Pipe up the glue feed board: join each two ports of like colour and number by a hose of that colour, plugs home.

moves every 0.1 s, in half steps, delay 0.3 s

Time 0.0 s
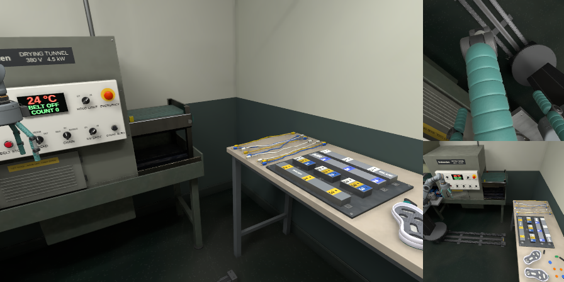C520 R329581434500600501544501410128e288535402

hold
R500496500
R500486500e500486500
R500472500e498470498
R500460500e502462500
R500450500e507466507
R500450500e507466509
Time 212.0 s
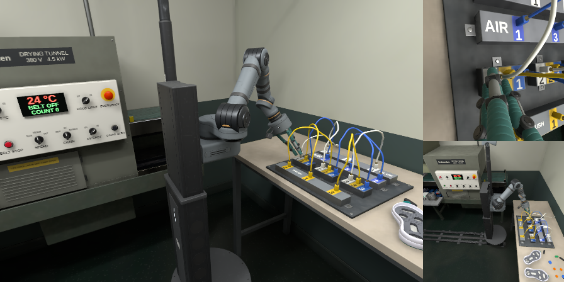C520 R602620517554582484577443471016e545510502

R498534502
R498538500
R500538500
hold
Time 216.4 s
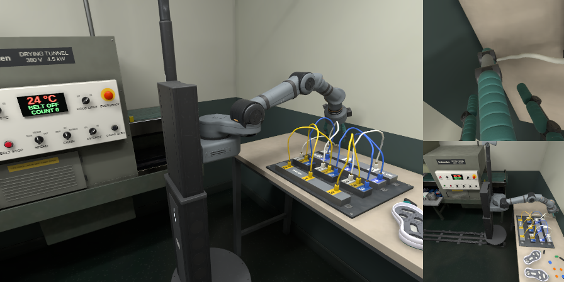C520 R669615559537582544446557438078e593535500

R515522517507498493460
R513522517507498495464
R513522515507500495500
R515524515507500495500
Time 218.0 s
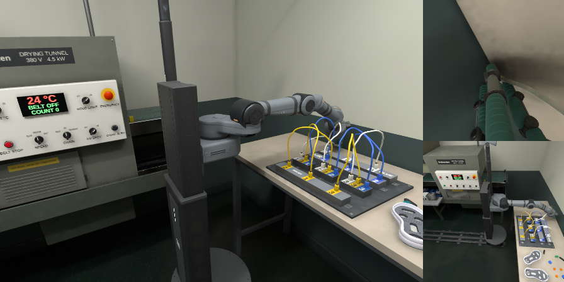C520 R677631568543571555455570444027e596558502

hold
R500500502
R500498502500500500482
R500492500
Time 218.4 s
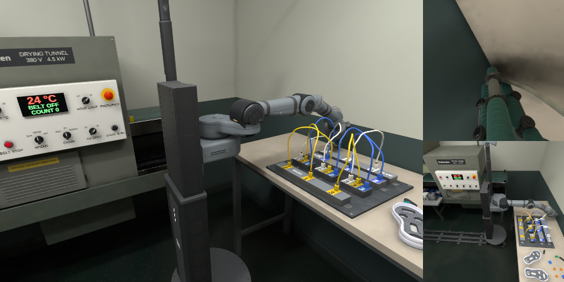C520 R677631568544571555456571444018e595558501

R500484500
R500474500
R500468500
R500478500
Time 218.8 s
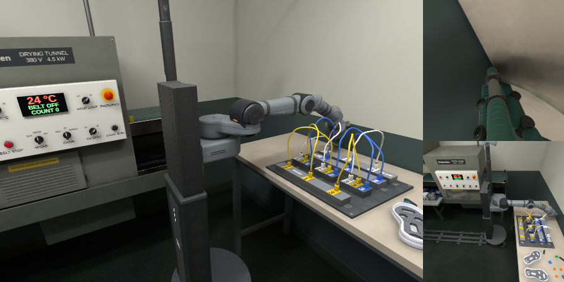C520 R677630568544571555456571444017e595557501

hold
hold
hold
R498486498498500500500
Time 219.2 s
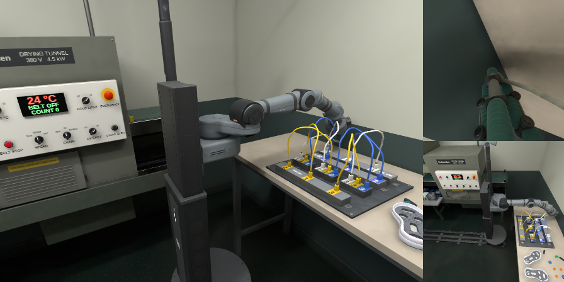C520 R677625568544571555456570444016e595553501

R495472492496498500500
R486450479488494501500
R479440462478488504500
R472456435463478507500e501422494
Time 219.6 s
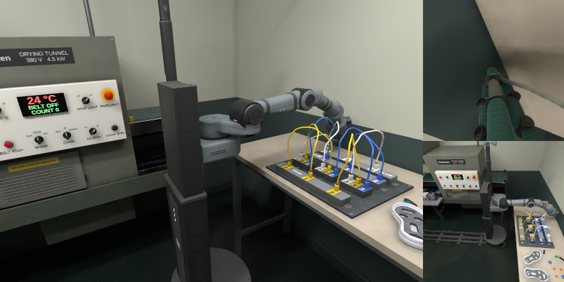C520 R677623568544571555456570444016e595552501

R465488413453470512500e508448495
R465518401448466516500e518468502
R469532397446464515500
R476522402445462513500
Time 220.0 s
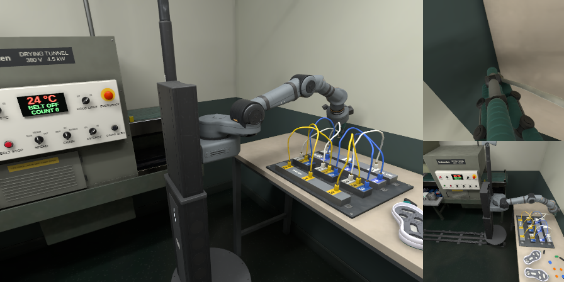C520 R672613557537582544463557426016e594538500

R484498404445462513500
R488468411443464511500
R487446415441466509500
R479440420439470511500
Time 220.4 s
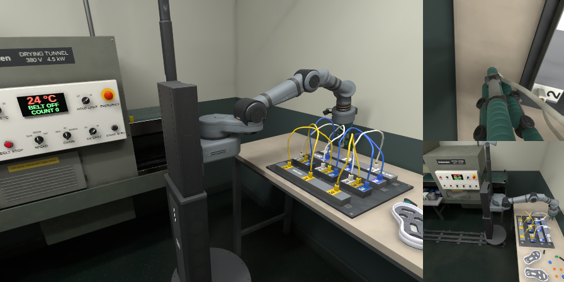C520 R667617536520596517483521404016e598533501

R468452425440476515500
R473492441450484516500
R482530456463488513500
R492542475479492508500
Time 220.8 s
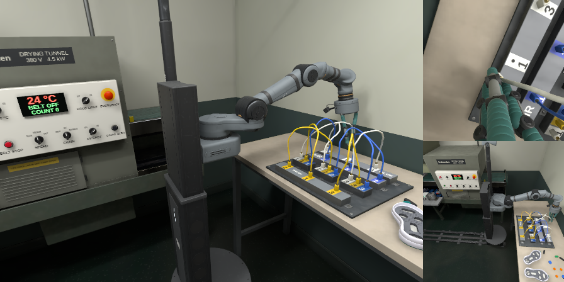C520 R663607518514597481506480402016e599528509

R497532488490496505500
R498514496
hold
R500500500
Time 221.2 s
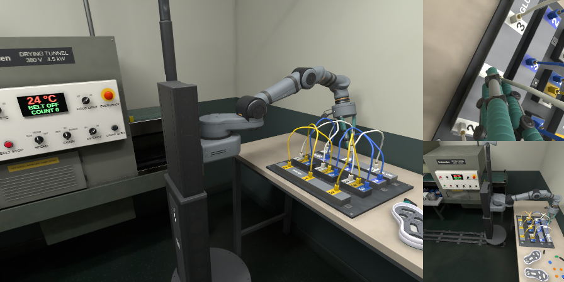C520 R660612510509592461516460410016e600532516

hold
hold
hold
hold
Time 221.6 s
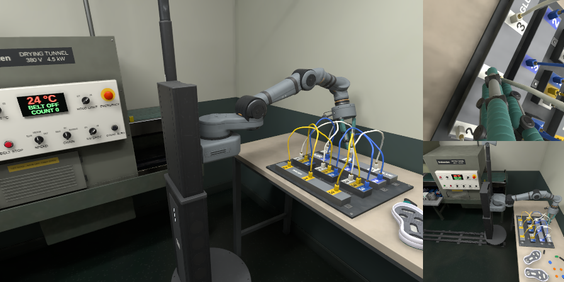C520 R660613510508591460517459410016e601533517

R500512502
R498524502
R498526502
R500520500
R500518500
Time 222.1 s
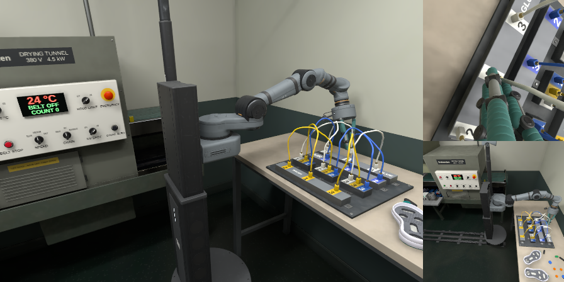C520 R660615510508591460517459410016e601534517

R500518500
R500514500
hold
hold
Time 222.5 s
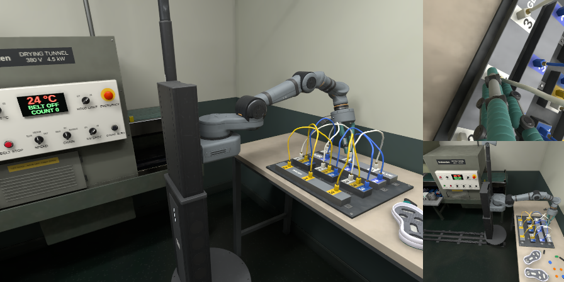C520 R660619510508591460517459410016e602536517

hold
R500520500504500502500
R500532500
R500540500
R500546500504500502500
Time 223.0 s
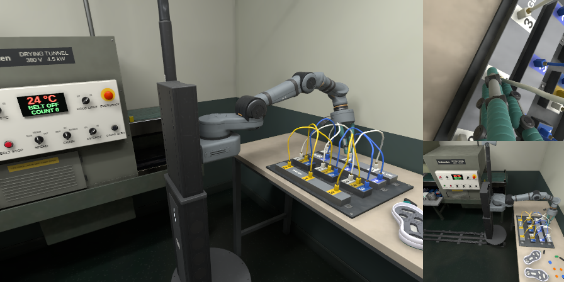C520 R660619510508591459516458411016e602536517

R502546500
hold
hold
hold
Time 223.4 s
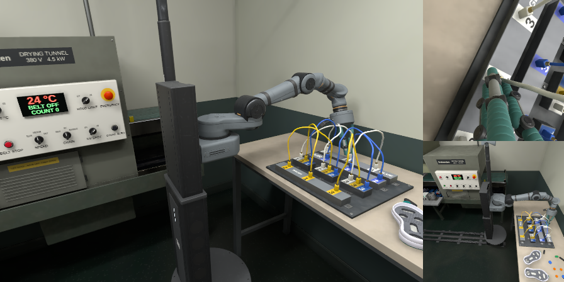C520 R660621510510591459516458411016e602538517

R500518500502500502500
R500502502500500500500e493494493
R500498502
hold
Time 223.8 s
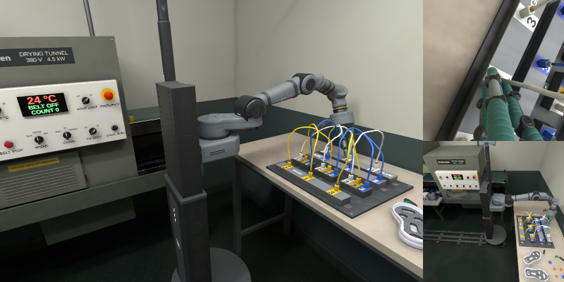C520 R660621510509591459516458411016e602538517

hold
hold
R500498502500500500510
R500498502500500500507
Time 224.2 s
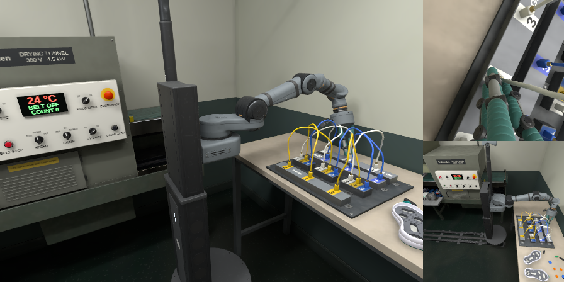C520 R660621510509591459516458411016e602538517

hold
hold
R500496500
R498486504
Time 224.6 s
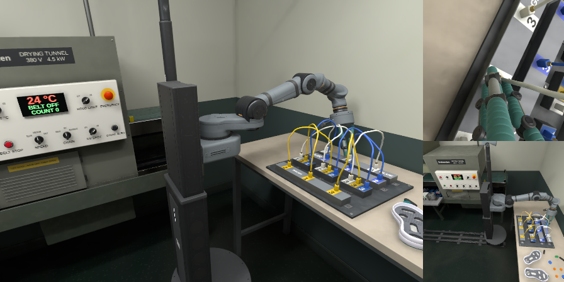C520 R660621510509591459516458411023e602538517

R495468512500498500500
R488446519502494502500
R480424522502490504522
R472402526501486506500
